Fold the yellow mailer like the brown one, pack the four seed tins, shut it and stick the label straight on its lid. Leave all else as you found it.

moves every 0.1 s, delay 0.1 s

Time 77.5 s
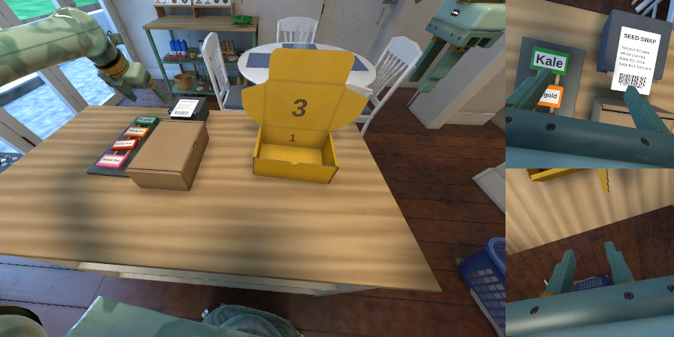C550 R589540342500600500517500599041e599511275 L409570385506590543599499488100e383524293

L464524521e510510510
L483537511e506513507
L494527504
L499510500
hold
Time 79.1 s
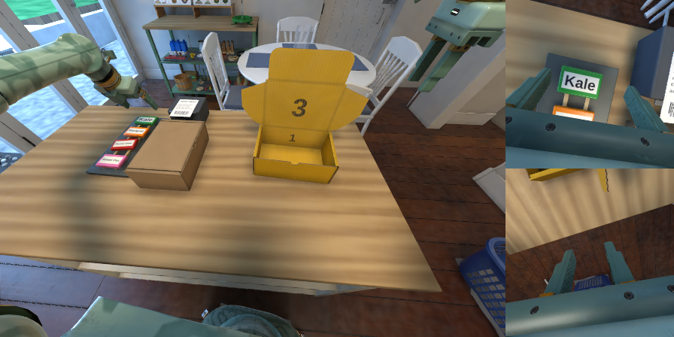C550 R588539342500600500517500598041e599511275 L395581393505590544599499490100e387529297

L492532502500501500500
L494534502
L498526500
L500513499
L500503499
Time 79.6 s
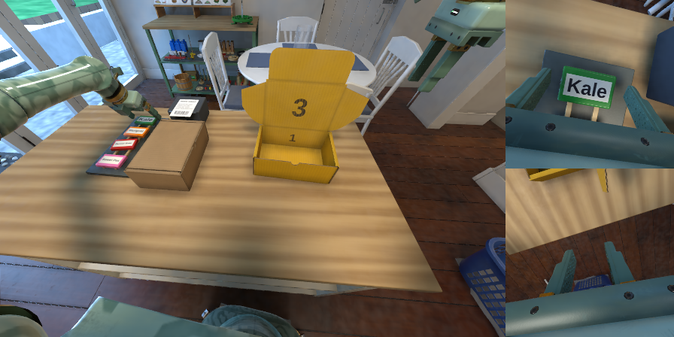C550 R588539342500600500517500598041e599511275 L393594393505590543599499489100e388535298

hold
L500500499500500500469
hold
hold
hold
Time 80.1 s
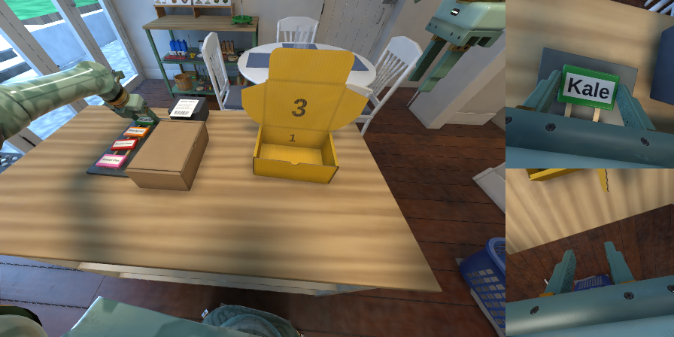C550 R589539342500600500517500598041e599511275 L393595393505590544599500489074e388536298

hold
L500499500500500500494
L500496500
L500482499
L500469499
L500476499
L500491500
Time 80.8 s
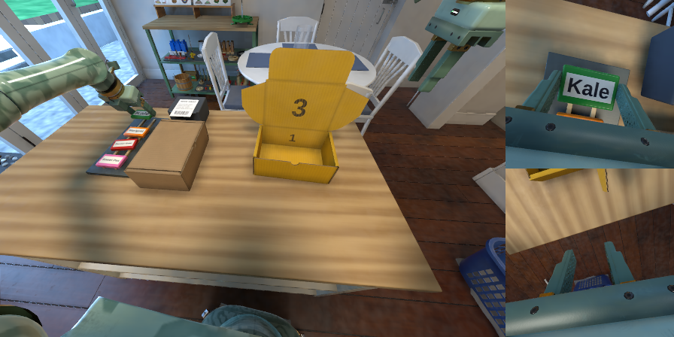C550 R589539342500600500517500598041e599511275 L393587393505590544599499489074e387533298

L500499500
hold
L501495498
L506474496e497486496
L514456492500501500500e495478494
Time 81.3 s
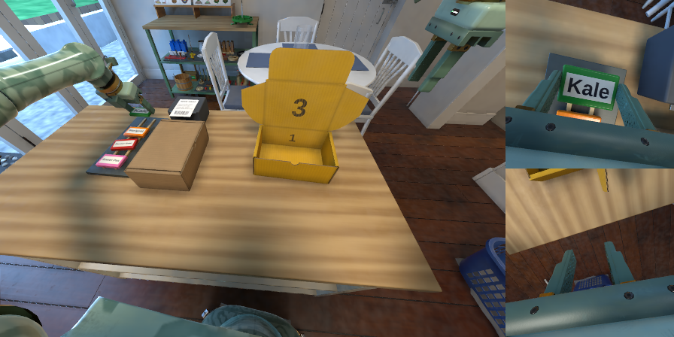C550 R588539342500600500517500598041e599511275 L393586393505590544599499489074e387532297

L530464481
L547485472500501500500
L554497468
L556499467499502499500
L557500466e501492500
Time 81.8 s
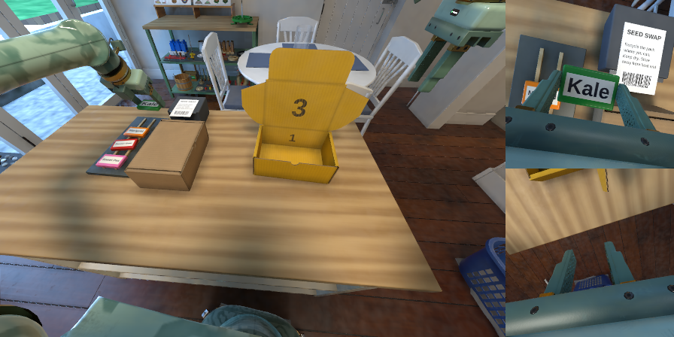C550 R589539342500600499517501598041e599511275 L415573381505589544599500488074e382525292

L557500466499502500500
L557500466
L557501466
L556500466499501499500
L557500467499502499500
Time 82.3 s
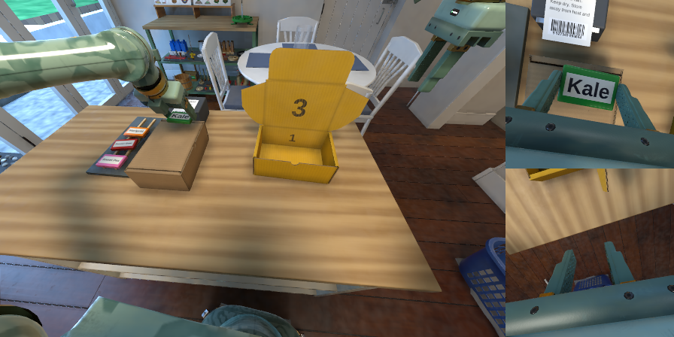C550 R589539342500600499517500598041e599511275 L442573365506590544599500486074e385521294

L558500470e528486519
L559500474500502500500e538483522
L561500482
L564500490
L565500495
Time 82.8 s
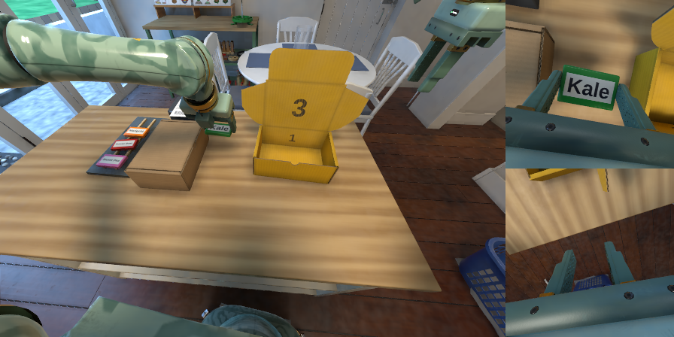C550 R589539342500600500517500598041e599511276 L477573351507590544599500483074e402513305

L564499497
L564499498
L564500499500501499500
L562506499
L556515500
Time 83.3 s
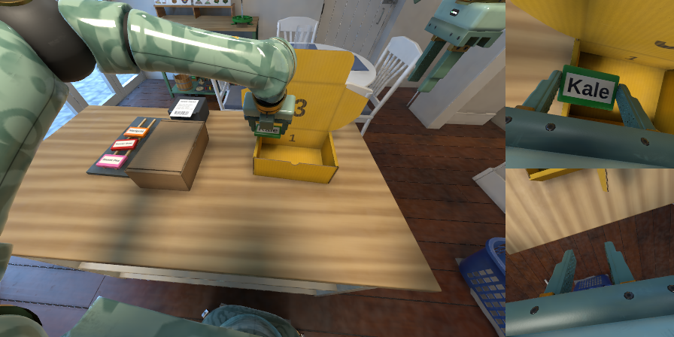C550 R588540342500600500517500598041e598511275 L512574350507590543599500483074e435511312

L537534504
L517551507
L504554506
L499545502500500499513e505524502
L498525500e502512501
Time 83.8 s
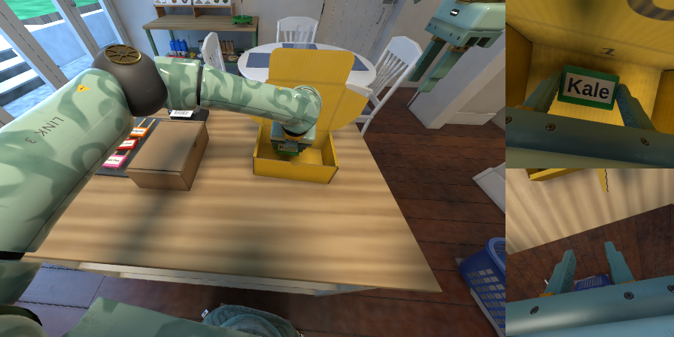C550 R589540342500600500517500598041e599511275 L526596351508590543598500483075e454525313

L499507500
L499501500
hold
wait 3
L499473496
L497446493500500500513
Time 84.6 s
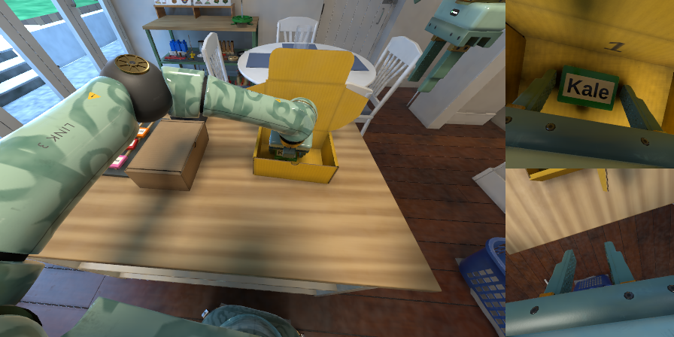C550 R588539342500600500517500598041e598511275 L526599351508590543599500483087e455528314

L492434492
L484439492
L464457497
L444478503
L434491506499500500500
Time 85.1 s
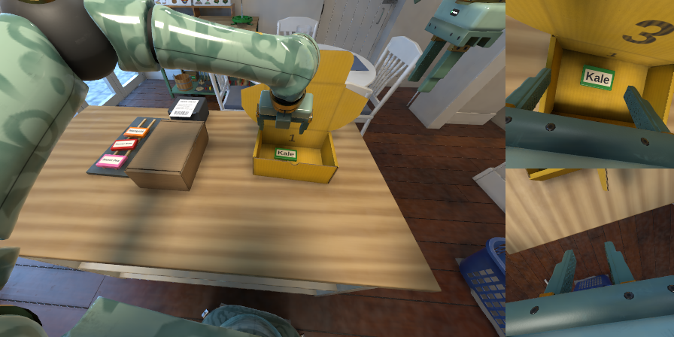C550 R589540342500600500517500598041e598511276 L514571348508590544598499483100e443511312

L432497506497499501500
L432499505496499501500
L431500505495499501500
L431500506494499501500
L431500509494499502500
